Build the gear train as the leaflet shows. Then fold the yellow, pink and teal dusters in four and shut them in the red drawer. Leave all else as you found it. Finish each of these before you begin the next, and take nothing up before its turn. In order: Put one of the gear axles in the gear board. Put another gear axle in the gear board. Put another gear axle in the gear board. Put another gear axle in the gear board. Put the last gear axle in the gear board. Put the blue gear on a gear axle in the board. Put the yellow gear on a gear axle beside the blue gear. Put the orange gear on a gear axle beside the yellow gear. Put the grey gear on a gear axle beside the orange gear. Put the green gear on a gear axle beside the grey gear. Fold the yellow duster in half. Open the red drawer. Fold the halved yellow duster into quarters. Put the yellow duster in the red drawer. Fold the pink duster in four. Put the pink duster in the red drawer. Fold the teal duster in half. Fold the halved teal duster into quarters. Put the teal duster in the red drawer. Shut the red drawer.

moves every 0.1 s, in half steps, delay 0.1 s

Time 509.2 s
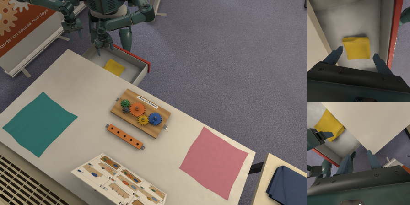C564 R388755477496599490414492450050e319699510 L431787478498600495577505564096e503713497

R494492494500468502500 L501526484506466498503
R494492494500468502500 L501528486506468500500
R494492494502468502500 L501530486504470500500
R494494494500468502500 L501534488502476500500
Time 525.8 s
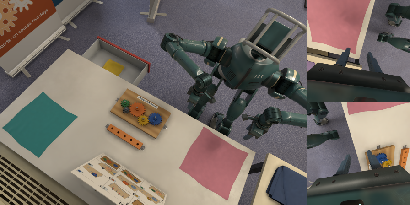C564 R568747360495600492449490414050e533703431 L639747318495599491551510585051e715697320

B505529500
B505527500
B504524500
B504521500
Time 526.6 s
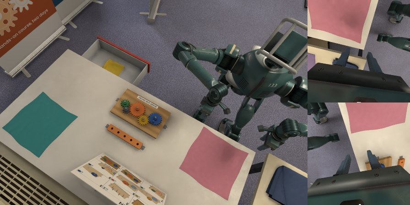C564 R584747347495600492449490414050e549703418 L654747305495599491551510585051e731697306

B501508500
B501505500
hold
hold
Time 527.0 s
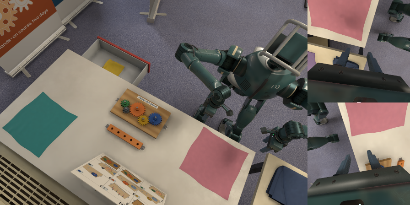C564 R586747345495600492449490414050e552703415 L657747303494599491551510585051e734697304

hold
hold
hold
R499504492 L494504494
R499510482 L487510487
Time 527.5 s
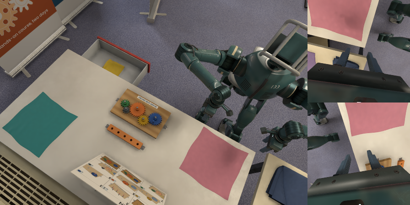C564 R586747345495600492449490414050e552703415 L656747303495599491551510585051e734697304

R498520468502502498500 L476520476502502498500
R496528454 L466528467
R495536439502504498500 L457536457502502498500
R495540429502504498500 L452542450502502498500
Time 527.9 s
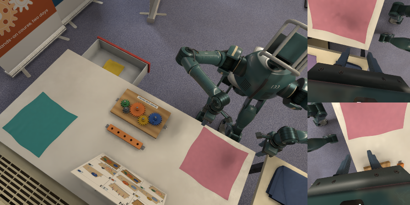C564 R585752337496600493448492415050e553704410 L651751297496600492552509585051e729699302

R494544425502504498500 L448546448504504498500
R494544425502502498500 L448546448
R493544433502502498500 L452544450502502500500
R493544441502502498500 L459546457502502500500
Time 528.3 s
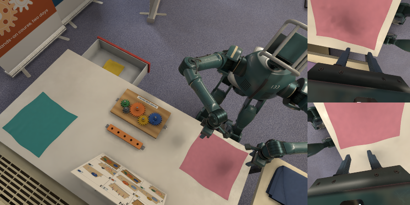C564 R584761322497600495446495416050e557707396 L640761286497600495554506584051e718705299

R491546455502502498500 L469546463502502498500
R491548465502502498500 L474548470502502498500e464522499
R488550475502500498500 L480548476504500498500
R486548479502500498500 L485548481504500498500
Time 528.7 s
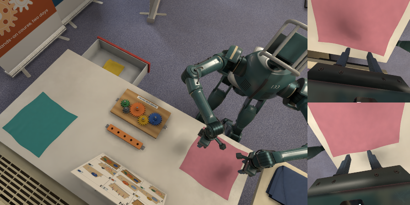C564 R582771313498600498445497417050e561713387 L634771279499600497555503583051e708710298

R487542483502500498500 L489542483
R491536487502500498500e507512487 L491536487502500500500
R495526492 L495526492
R496516494 L496516494500500498500
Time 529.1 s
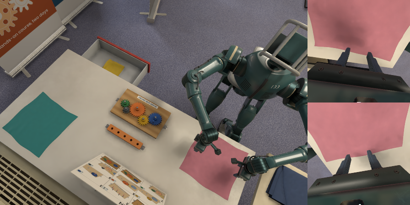C564 R580779310500600500445500417050e562717383 L632779276499600500555500584051e704716298

hold
L498502500500500500500
hold
hold
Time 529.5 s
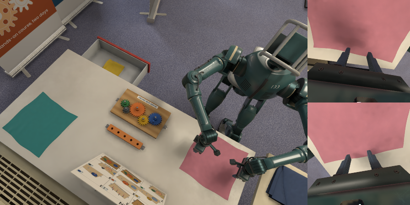C564 R580781309500600500445500416050e563718383 L632781275500600500555500583051e702717298

R500504498 L500504500
R500510498 L500510498
R500518498502500500500 L500518498
R498524498 L498522496
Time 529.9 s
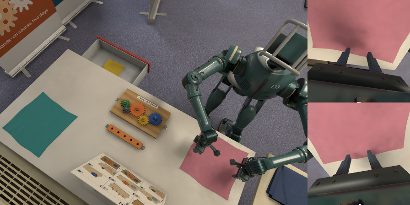C564 R580782309500600500445500416050e563718383 L632782275500600500555500584051e702718298

R498526498 L498524498
R500524498 L500524498
R500518498 L500520498
R500514498 L500514498
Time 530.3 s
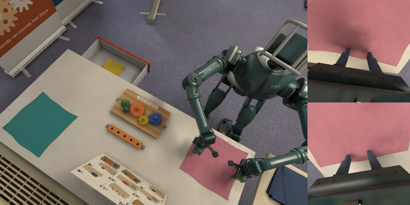C564 R580787309500600500445500416050e563721381 L632787275500600500555500583051e702720298

R500512500 L500512500
R500510500 L500510500
R500508500 L500508500
L500504500
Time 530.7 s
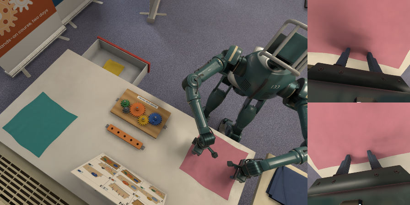C564 R580790309500600500445500416050e563722381 L631790274500600500555500584051e702721298

R500502500 L500504500500500500497
L500504500500500500496
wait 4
R500502500
R500502500500500500494 L500504500500500500497
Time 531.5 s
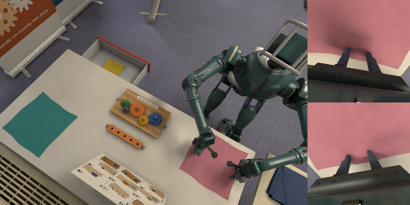C564 R580790309500600500445500416050e563722381 L631790274500600500555500584047e701722298

hold
hold
hold
R500502500500500500497 L500504500500500500495
hold
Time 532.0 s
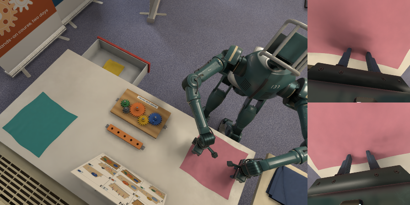C564 R580790309500600500445500416044e563722381 L631790275500600500555500584045e701722298

hold
hold
R500502498500500500495 L500504500500500500497
L500504500500500500497
hold
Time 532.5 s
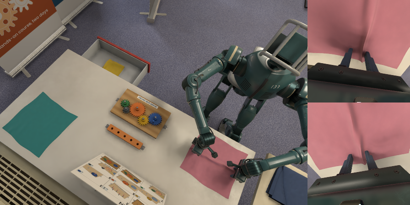C564 R580790309500600500445500416036e563722381 L631790275500600500555500584037e701722298

hold
R500502500500500500496 L500504500500500500494
hold
hold
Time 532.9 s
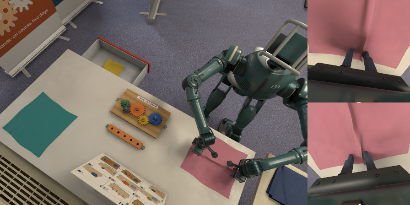C564 R580790309500600500445500416032e563722381 L631790275500600500555500584031e701722298

hold
R500502500500500500496 L500504500500500500497
hold
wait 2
R498502498500500500495 L500504498500500500495
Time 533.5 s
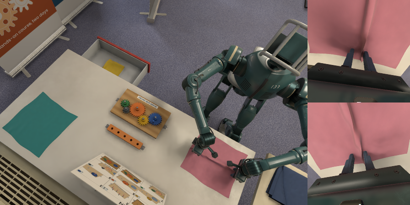C564 R580790309499600500445500416028e563722381 L631790275500600500555500583028e701722298

hold
R500502500
hold
hold
R500502500500500498497 L500504500500500500496
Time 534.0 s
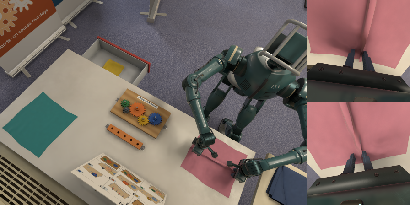C564 R580790309499600500445500416023e563722381 L631790275500600500555500583024e701722298

hold
R500502500500500500500
hold
R500502498500500500495 L500504500500500500496
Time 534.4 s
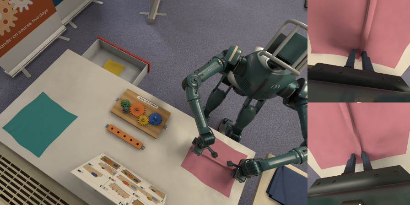C564 R580790309500600500445500416020e563723381 L631790275500600500555500583020e701722298

hold
hold
hold
R500502500500500500496 L500504498502500500494
hold
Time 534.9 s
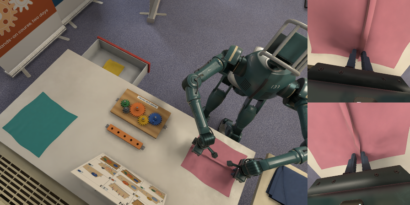C564 R580790309500600500445500416016e563723381 L631790275500600500555500583016e701722298

L502504500500500500500
L502504500
R498502500500500500494 L500504500500500500494
R498502500500500500494 L500504498500500500495
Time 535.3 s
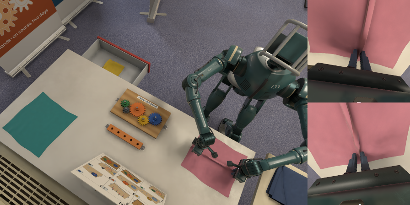C564 R580790309500600500445500416012e563723381 L631790275500600500555500583011e702722298

L500504498500500500495
R500502500500500500495
hold
hold
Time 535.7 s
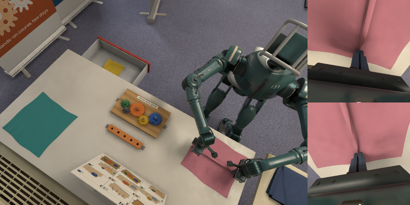C564 R580790309500600500445500416002e563723381 L631790275500600500555500583002e702722298

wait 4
R500500500 L502502500
R500498500500500500510 L500498500500500500510
R502496502500500500508 L500498498502500498506
R504496506498500502512 L498498496502500498507
R505498508 L496500496502500498500
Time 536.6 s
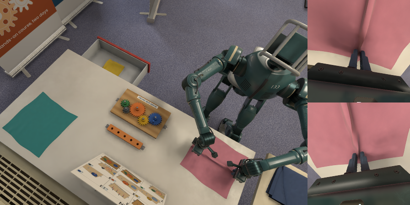C564 R580790309500600500445500416011e563722381 L631789274500600500555500583012e701722298

R505500508498500502517 L494498494502500498507
R505500508498500502500
R505500508496500502500 L496500496502500498500
hold
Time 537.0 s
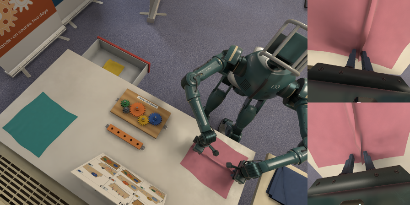C564 R581789311498600498445498416029e562721383 L631789273502600502555497583018e699722298

L498500498
R500502500 L500502500
R500504500 L500504500
R500506500 L500506500
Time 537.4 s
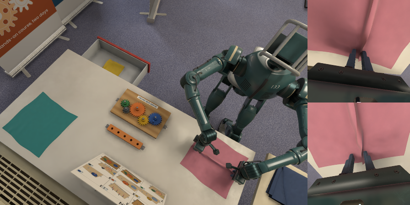C564 R581789311498600497445496416029e561721384 L630789273502600503555497583018e698723298

hold
R500504500 L500506500
R500504500500500500494 L500506500502500500497
R500504498
R498504496500500500490
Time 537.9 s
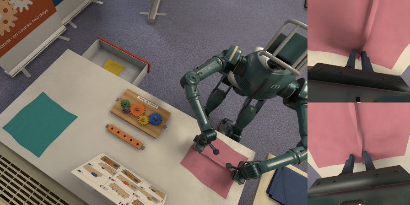C564 R581790311498600497445496416028e561721384 L630789273502600503555497583015e698723298

R496504496 L502506502
R496504496500500500497
R496504496 L502506502500500500497
R496504496500500500496
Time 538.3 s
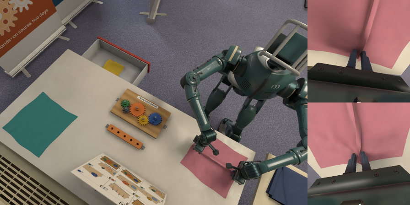C564 R581790311498600497445496416015e561722384 L630789273502600503555497583015e698723298

R496504496
R496504496500500500494 L502506502502500498494
R495504492500500500494 L506506506502500498494
R495504490 L507506509
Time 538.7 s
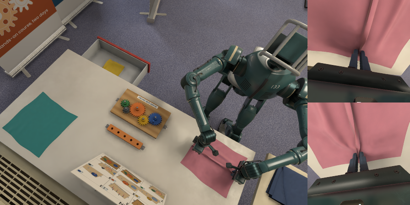C564 R580790310498600497445496416004e562722383 L630790273502600502555497583004e699723298

hold
L504506502500500500495
hold
hold
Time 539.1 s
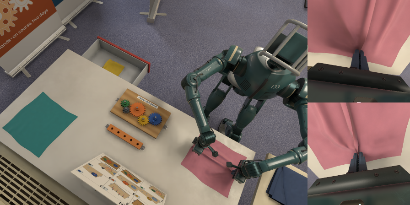C564 R580790309498600497445497416004e562722382 L631790275501600502555497583002e700722298

hold
R498502500 L502502500
R498498500502500500500 L502498500
R498490500 L502492500500500500500
R498482500 L500482500
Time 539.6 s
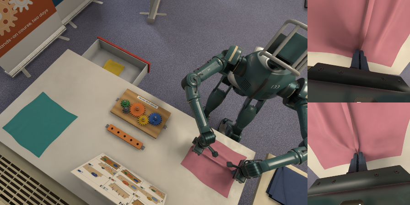C564 R580790309498600498445497416004e562722382 L631789275502600503555497583002e700722298

R500474500502500498500 L500474500498500502500
R500472500 L500472500496500502500
R500470498 L500472498496500502500
R496468498 L498468496496500502500
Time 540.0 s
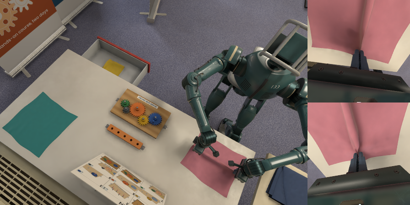C564 R580784309499600499445499416004e563720382 L631784275500600501555499583002e701720298

R496464496 L496464494496500502500
R494462494498500502500 L497462492496500504500
R495460492496500504500 L495460492496500504500
R493460491494500504500 L495460492494500504500
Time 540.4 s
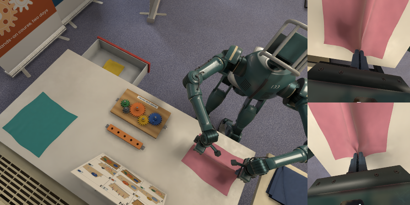C564 R579777307498600498445497416004e563717382 L631776273498600498555503584002e702716298

R495460490494500504500 L493460491494500504500
R493458489494500504500 L495460490494500504500
R493458489494500506500 L495460490494500504500e502478506
R493460489494500506500 L493458489494500506500e500476506
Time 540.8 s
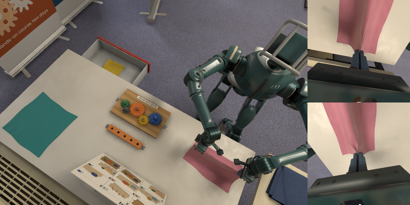C564 R577768305496600493445492417004e564713383 L629768271496600493555508583002e703712299

R493458489492500505500 L493458489492500505500e504476506
R493460489492500505500 L493460487489500507500
R491458489489500507500 L491460487489500507500
R493460487489500507500 L491460487489500507500
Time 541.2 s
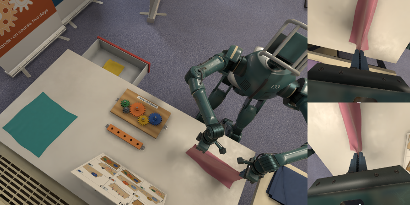C564 R576759303491599487446485417004e565709384 L628759269491599487554516582002e703707300

R493462489489500507500 L493464489490500505500
R493470491492500505500 L495468490492500505500
R494478494494500504500 L495478492494500506500
R496486496 L496486496
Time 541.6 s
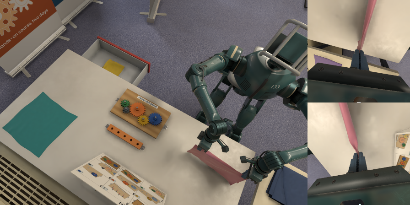C564 R574752301487597481447477419004e565706385 L626752266487597480553523581002e704704301

R498494498498500502500
hold
R500500500
hold
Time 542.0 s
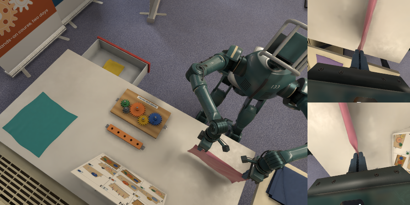C564 R574751300486597479447475419004e565705385 L626751266486597479553525581002e704704302

hold
hold
hold
hold
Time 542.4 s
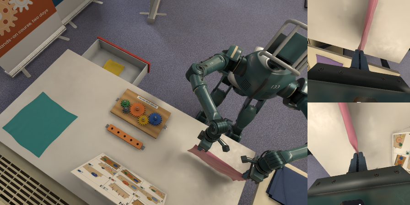C564 R574751300486597479447475419004e565705385 L626751266486597480553525581002e704704302

hold
hold
hold
hold
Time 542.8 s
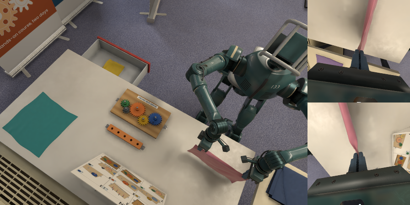C564 R574751300486597479447475419004e565705385 L626751266486597480553525581002e704704301

hold
hold
hold
hold
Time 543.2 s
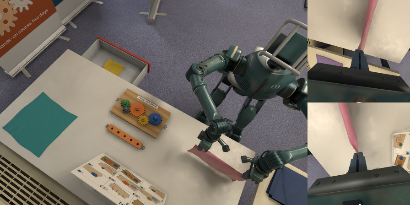C564 R574751300486597479447475419004e565705385 L626751266486597480553525581002e704704301

hold
hold
hold
hold
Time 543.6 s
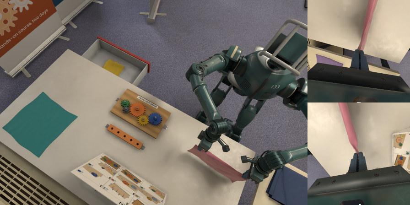C564 R574751300486597479447475419004e565705385 L626751266486597480553525581002e704704301

hold
R500502498 L502502502498500502500
R498506498496498502500 L502506502496498502500
R498512498492496505500 L502510502494496504500
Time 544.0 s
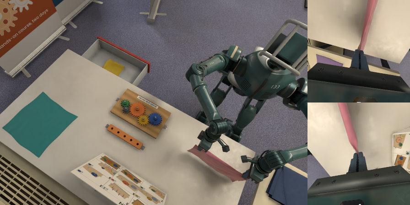C564 R574751300486597479447475419004e565705385 L626751266486597479553526581002e705704301

R496516498489496507500e491498515 L502514504490496505500
R500518500489496507500 L505518508489496507500
R504516504489496507500 L509518511489496507500
R505516510489498507500 L509518513489496507500
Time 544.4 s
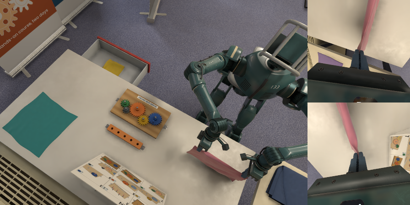C564 R574754300482594471451466419004e563705388 L627754268483594472549533580002e708704301

R507516513489500507500 L509516517489498507500
R509514515490500505500 L511516517492500505500
R511514517492500505500 L513514517492500505500e522492500
R511514519492500505500 L511514517492500505500
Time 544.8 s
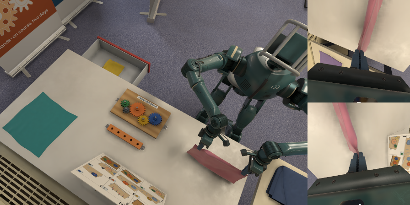C564 R575758303479591464453458422004e560706392 L629758271479591465547541578002e714704300

R511516517492500505500 L511514517492500505500
R509516517494500506500 L513518517492500503500
R511518517494500506500 L511518517494500504500
R511520519494500504500 L511520517494500506500
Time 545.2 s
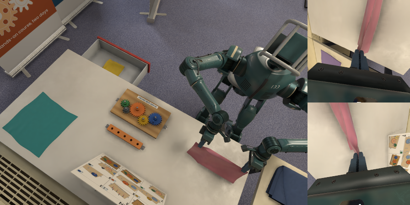C564 R578761307475588459455452424004e558706396 L631761275476588459545548575002e719703300

R511522519494500504500 L513522519494500506500
R511522517494500504500 L513522519494500504500
R511520517494500504500 L511522517494500504500
R511520517494500506500 L511522517494500504500
